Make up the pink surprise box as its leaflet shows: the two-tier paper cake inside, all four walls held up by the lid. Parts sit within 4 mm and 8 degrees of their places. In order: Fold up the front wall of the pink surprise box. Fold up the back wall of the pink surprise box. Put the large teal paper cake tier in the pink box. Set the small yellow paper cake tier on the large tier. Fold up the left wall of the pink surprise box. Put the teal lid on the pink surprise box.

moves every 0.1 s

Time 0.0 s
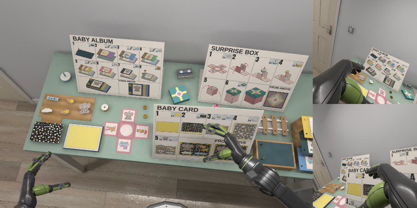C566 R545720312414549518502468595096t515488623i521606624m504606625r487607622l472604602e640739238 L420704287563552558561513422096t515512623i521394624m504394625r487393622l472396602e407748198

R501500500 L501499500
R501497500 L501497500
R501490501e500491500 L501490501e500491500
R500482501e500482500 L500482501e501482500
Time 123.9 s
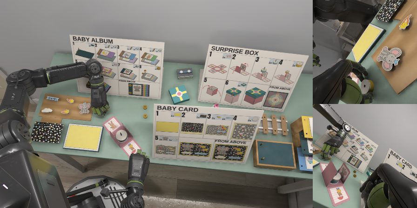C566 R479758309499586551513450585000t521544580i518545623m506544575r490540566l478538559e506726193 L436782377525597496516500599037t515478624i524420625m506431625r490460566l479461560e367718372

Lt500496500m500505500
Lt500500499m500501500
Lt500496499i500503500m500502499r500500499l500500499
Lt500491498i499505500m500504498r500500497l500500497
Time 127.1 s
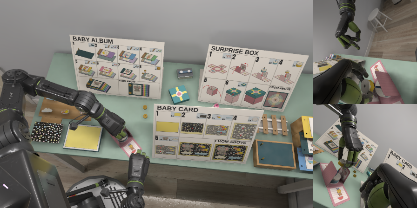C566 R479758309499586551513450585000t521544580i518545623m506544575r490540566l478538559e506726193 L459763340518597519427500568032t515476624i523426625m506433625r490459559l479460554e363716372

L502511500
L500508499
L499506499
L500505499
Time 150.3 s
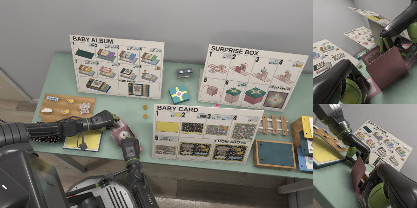C566 R464783330483589543484454587000t521544580i517546624m506544575r490540566l478538559e506727222 L453785353548587513421549463000t521456580i517452625m506456574r490460566l477462559e338739327

hold
hold
hold
R501496496
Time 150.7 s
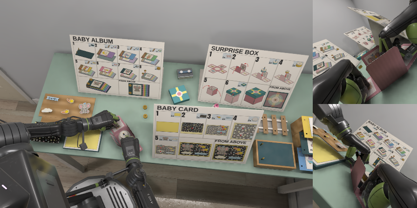C566 R464783330483589543484454587000t521544580i517546624m506544575r490540566l478538559e506727223 L453785353548587513421549463000t521456580i517452625m506456574r490460566l477462559e338739327

R501492492500501500500
R501486487497507500500
R500482483493512500500e507493490
R495479482491514500500e506493495
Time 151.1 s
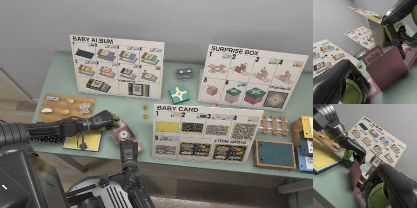C566 R464776324488591539495460592000t521544580i517546624m506544575r490540566l478538559e508725218 L453785353548587513421549463000t521456580i517452625m506456574r490460566l477462559e338739327

R489480483491513500500
R482484487494508500500
R479489493 Li500501500
R480493503
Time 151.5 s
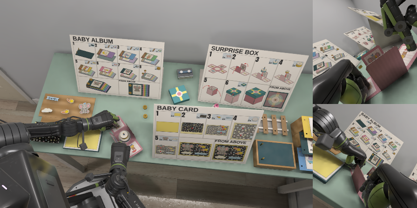C566 R456770319492594533504467594000t521544580i517546624m506544575r490540566l478538559e507726219 L453785353548587513421549463000t521456580i517452625m506456574r490460566l477462559e338739327

R483496512
R488498518
R493499519
R502498517e498495515
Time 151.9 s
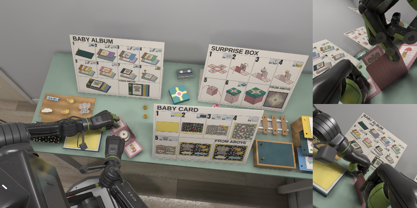C566 R452770327492594533504467594000t521544580i517546624m506544575r490540566l478538559e504728227 L453785353548587513421549463000t521456580i517452625m506456574r490460566l477462559e338739327

R509497513e502491510
R511497509e504492506
R510498506e503494503
R509498506e502495502
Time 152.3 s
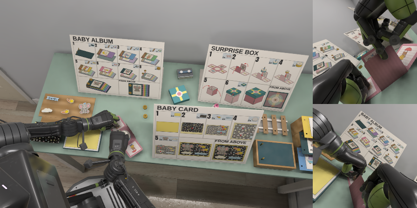C566 R456769331492594533504467594000t521544580i517546624m506544575r490540566l478538559e505724230 L453785353548587513421549463000t521456580i517452625m506456574r490460566l477462559e338739327

R509499506e502496502
R509501505e502497502
R507500503e501497501
R505500502e500498501
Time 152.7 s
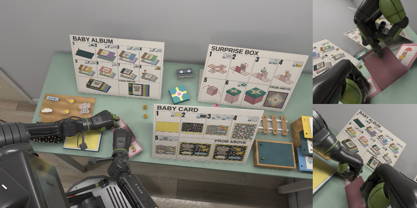C566 R459769334492594533504467594000t521544580i517546624m506544575r490540566l478538559e506723231 L453785353548587513421549463000t521456580i517452625m506456574r490460566l477462559e338739327

hold
hold
hold
R501499500
R502500500 Li500502499
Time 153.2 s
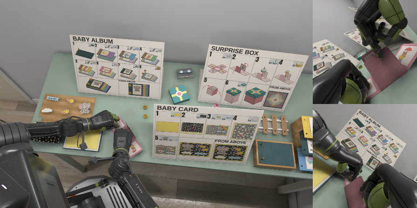C566 R459769334492594533504467594000t521544580i517546624m506544575r490540566l478538559e506723231 L453785353548587513421549463000t521456580i517452625m506456574r490460566l477462559e338739327

R502500500
R502500500
hold
hold
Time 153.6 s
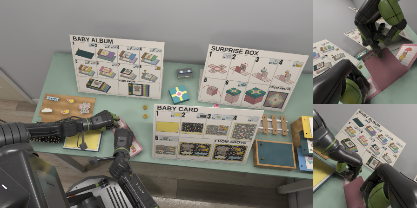C566 R460769334492594533504467594000t521544580i517546624m506544575r490540566l478538559e506722231 L454784353548587513421550463000t521456580i517452624m506456574r490460566l477462559e338739327

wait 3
Li500501499
Li500502499
Li501503499
Li501504499
R500499499 Li501505499
R497498497 Li501507498
R494497494 Li501507497
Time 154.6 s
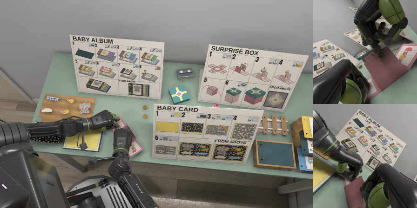C566 R459769334492594533504467594000t521544580i517546624m506544575r490540566l478538559e506723231 L454785353548587513421550463000t521456580i518453624m506456574r490460566l477462559e338739327

R492498493 Li501505497
R491499493
R490499492
R491497492501500500500 Li500502499
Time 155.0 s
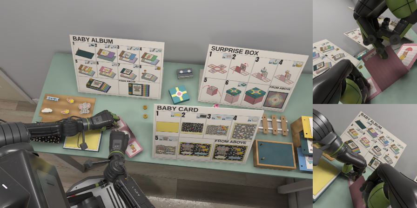C566 R455769331492594533504467594000t521544580i517546624m506544575r490540566l478538559e505725230 L454785353548587513421549463000t521456580i518455624m506456574r490460566l477462559e338739327

R495489494505498500500
R502481497509496500500
R512482503513495500500e506499484 Li500501499
R520490508515494500500
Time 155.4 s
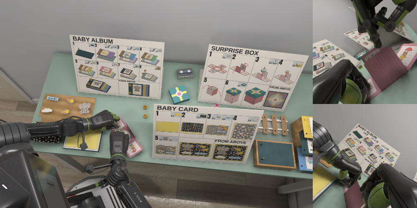C566 R457762331489588547498453588000t521544580i517546624m506544575r490540566l478538559e506726225 L454785353548587513421550463000t521456580i518455624m506456574r490460566l477462559e338739327

R523499511513495500500 Li500501500
R521506511509497500500 Li500503499
R512512506504498500500 L499503499i500502499
R504514502 Li500501500
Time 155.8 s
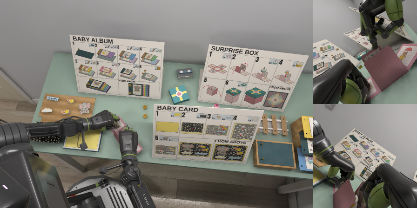C566 R464765336487582555494444582000t521544580i517546624m506544575r490540566l478538559e505729220 L454785353548587513421549463000t521456580i518454624m506456574r490460566l477462559e338739327

R500514499
R500512499
R500507499 Li499500500
hold
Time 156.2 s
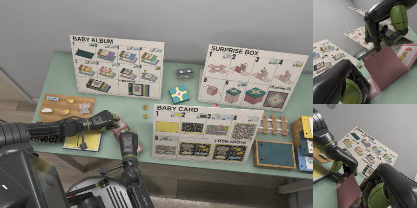C566 R464770336487582555494444582000t521544580i517546624m506544575r490540566l478538559e503732220 L453785353548587513421549463000t521456580i517453624m506456574r490460566l477462559e338739327

Li499500500
hold
R500499498
R496499495 Li499500500
R492499491
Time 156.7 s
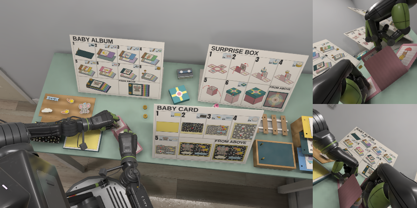C566 R463770334487582555494444582000t521544580i517546624m506544575r490540566l478538559e502733219 L453785353548587513421549463000t521456580i517453624m506456574r490460566l477462559e338739327

R489498489
R489497491
R491497493
R494498495
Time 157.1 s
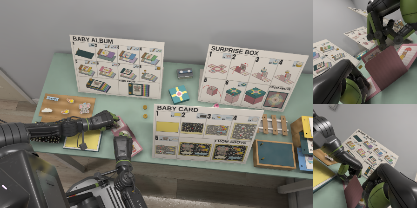C566 R458769331487582555494444582000t521544580i517546624m506544575r490540566l478538559e501735216 L453785353548587513421549463000t521456580i517452625m506456574r490460566l477462559e337739327

hold
hold
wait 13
R503500501
R507501503
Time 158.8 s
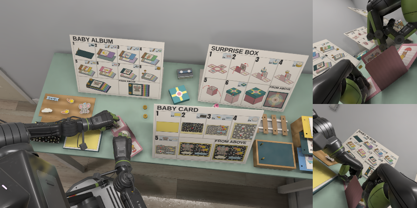C566 R458769331487582555494444582000t521544580i517546624m506544575r490540566l478538559e501735216 L453785353548587513421549463000t521456580i517452625m506456574r490460566l477462559e337739327

R510500506
R511500508
R511503508
R510504508
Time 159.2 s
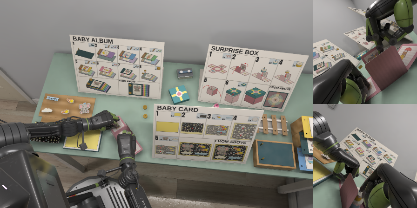C566 R463770334487582555494444582000t521544580i517546624m506544575r490540566l478538559e502733218 L453785353548587513421549463000t521456580i517452625m506456574r490460566l477462559e337739327

R507505505
R502506502
R500506500
R501504499
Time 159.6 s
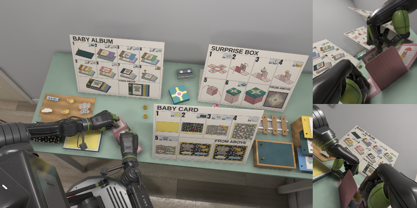C566 R464772336487582555494444582000t521544580i517546624m506544575r490540566l478538559e501734219 L453785353548587513421549463000t521456580i517452625m506456574r490460566l477462559e337739327

R501502499
R500501499
hold
hold
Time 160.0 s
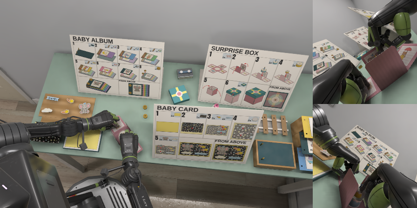C566 R464773335487582555494444582000t521544580i517546624m506544575r490540566l478538559e501735219 L453785353548587513421549463000t521456580i517452625m506456574r490460566l477462559e337739327

R501501500
R501502499
R500502499
Ri500502501
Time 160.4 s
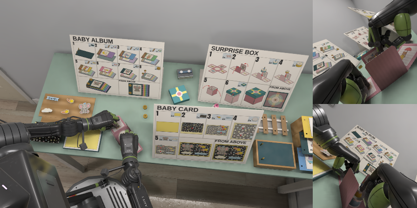C566 R464773335487582556494443582000t521544580i517547624m506544575r490540566l478538559e500735219 L453785353548587513421549463000t521456580i517452625m506456574r490460566l477462559e337739327

hold
hold
L500496500499499501500i500501500
L500489500498498503500
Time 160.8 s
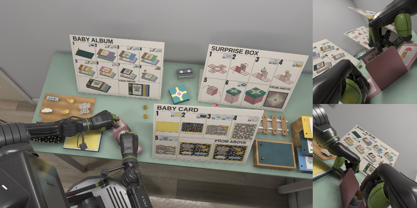C566 R464774335487582555494444582000t521544580i517548625m506544575r490540566l478538559e500735219 L453784353548587513421549462000t521456580i517452625m506456574r490460566l477462559e337739327

L500485502496495506500
Ri499500500 L499484504494493510500i500499500
L496487507493491513500
L494490509492491513500
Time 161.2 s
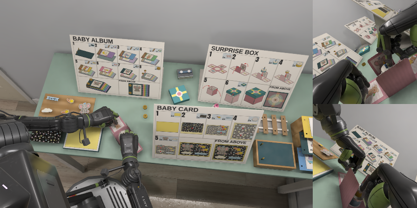C566 R464774335487582555494444582000t521544580i517548625m506544575r490540566l478538559e500735219 L452778355534593510420534450000t521456580i517453624m506456574r490460566l477462559e339736337

L493493510492491513500i500501500e511491528
L492495511493492513500i500502500
L492496512493492513500i500501500
L492498512492491513500i500499500
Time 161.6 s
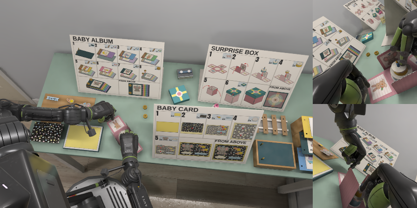C566 R464774336487582555494444582000t521544580i517548625m506544575r490540566l478538559e500735219 L448776361515599502423513437000t521456580i517453624m506456574r490460566l477462559e344732348

L492501511492491513500
L494505509493492512500
L496511506494493510500
L499514502496495508500i500498501
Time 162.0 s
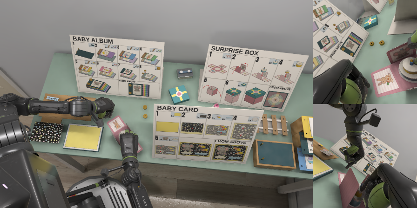C566 R464774336487582555494444582000t521544580i517548625m506544575r490540566l478538559e500735219 L444779365498600492432492427000t521456580i518454624m506456574r490460566l477462559e351733353

L500512500498497504500
L500509500
L499506499
L500505499
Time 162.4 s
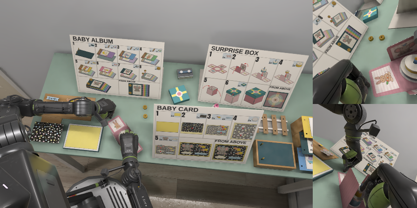C566 R464774335487582555494444582000t521544580i517548625m506544575r490540566l478538559e500735219 L444783365495599490434489425000t521456580i518453624m506456574r490460566l477462559e353735352

hold
Li499497501
L498504497i499496501
hold
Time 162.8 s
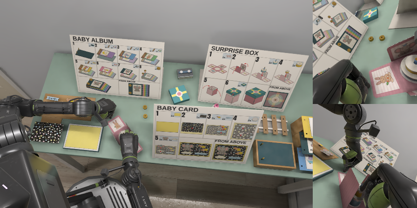C566 R464774335487582555494444582000t521544580i517548625m506544575r490540566l478538559e500735219 L444783365495599490434489425000t521456580i518455624m506456574r490460566l477462559e353735352

hold
L500503497
L502502497
Ri500499500 L503501495i499495502
L503501494i498492503
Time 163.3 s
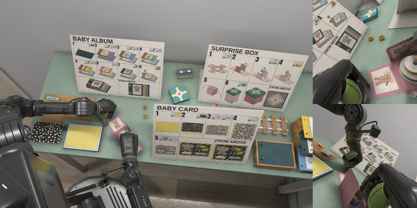C566 R464774336487582555494444582000t521544580i517548625m506544575r490540566l478538559e500735219 L445783365495599490435489425000t521456580i518455623m506456574r490460566l477462559e354736352

L503502494i499494502
L503502494i498493502
L503502493i499495502
L502501494i499495502
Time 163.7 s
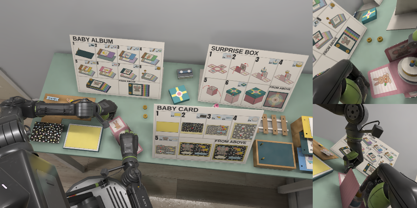C566 R464774336487582555494444582000t521544580i517548624m506544575r490540566l478538559e500735219 L446783363495599490435489425000t521456580i517453624m506456574r490460566l477462559e355737352

L502499495
L502497497i499495501
L501494497
L501490497i499497501
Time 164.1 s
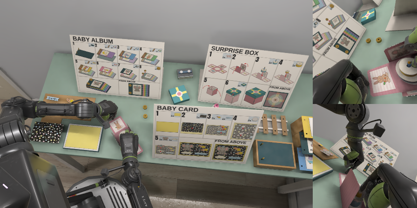C566 R464774336487582555494444582000t521544580i517547624m506544575r490540566l478538559e500735219 L446782362495599490434489425000t521456580i516448626m506456574r490460566l477462559e356737352

L501487497
L502486496i499500500
L501491497
L501496498
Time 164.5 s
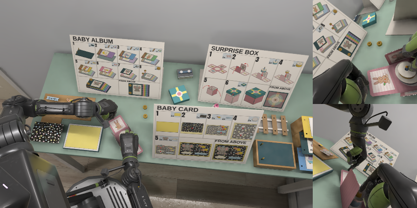C566 R464774336487582555494444582000t521544580i517547624m506544575r490540566l478538559e500735219 L447778362495599490434489425000t521456580i516445626m506456574r490460566l477462559e357737353

Li500503499
Li500504499
L500498498500501500500i500505499
L502493496500503500500
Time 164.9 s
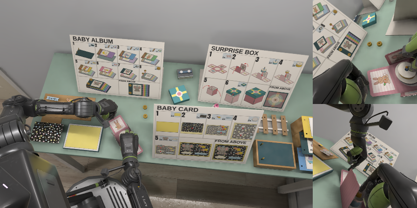C566 R464774336487582555494444582000t521544580i517547624m506544575r490540566l478538559e500735219 L447777362495599490434489426000t521456580i516446626m506456574r490460566l477462559e357737353

L504488494500504500500
L506486492500504500500i501506498
L507485491500503500500i500503499
L507487490499504499500i500501500
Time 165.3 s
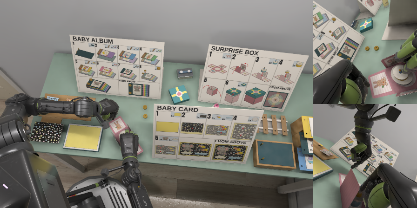C566 R464774336487582555494444582000t521544580i517548624m506544575r490540566l478538559e500735219 L450772359494599490430489429000t521456580i517453624m506456574r490460566l477462559e360737355

L508490490498506498500
L509493490498506498500
L509496490498506498500
L508499490498506498500
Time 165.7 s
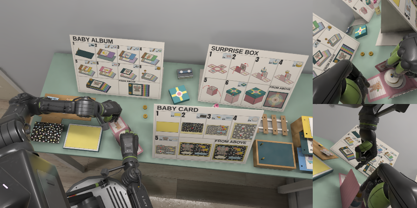C566 R464774336487582555494444582000t521544580i517548624m506544575r490540566l478538559e500735219 L454769355496599487424489436000t521456580i517453624m506456574r490460566l477462559e363738356

L508500490498505498500
L507499490499503499500
L506497490
L505497491500501500500
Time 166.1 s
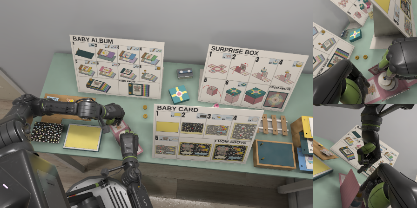C566 R464774336487582555494444582000t521544580i517548624m506544575r490540566l478538559e500735219 L457769351496599486421488440000t521456580i517453624m506456574r490460566l477462559e366739355

L504498492
Ri500499499 L502498495
hold
Ri500498499
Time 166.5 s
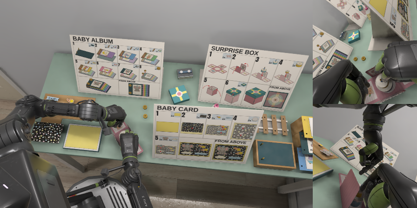C566 R464774336487582555494444582000t521544580i517547624m506544575r490540566l478538559e500735219 L458769349496599486420488441000t521456580i517453624m506456574r490460566l477462559e368740355

Ri500499500
hold
Ri500497499
Ri501496498
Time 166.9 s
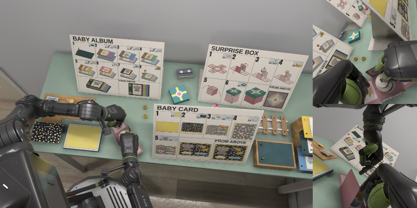C566 R464774336487582556494444582000t521544580i517547624m506544575r490540566l478538559e500735219 L458769349496599486420488441000t521456580i517453624m506456574r490460566l477462559e368740355

hold
Ri501495498
Ri500497499
Ri500495498
Ri501494498
hold
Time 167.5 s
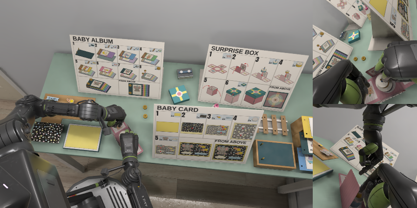C566 R464773336487582556494443582000t521544580i518546624m506544575r490540566l478538559e500735219 L458769349496599486420488441000t521456580i517453624m506456574r490460566l477462559e368740355

Ri501493497
Ri501496498
hold
hold
